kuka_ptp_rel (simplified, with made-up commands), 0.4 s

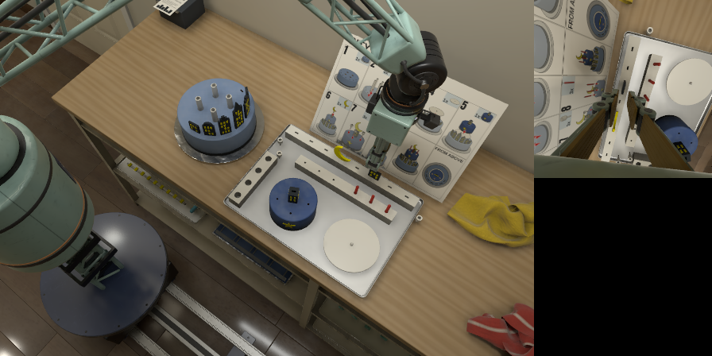R joints 51 55 80 1 46 34, 609 -709 124, 0 2 -100, -100 -8 0, 21. Torso joints 219. Base. Camera 18 -824 1044, 37 30 -88, 58 -81 -3

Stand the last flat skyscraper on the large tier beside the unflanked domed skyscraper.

PTP_REL {A1 0.40, A2 1.73, A3 -2.11, A4 -0.15, A5 0.76, A6 3.88}
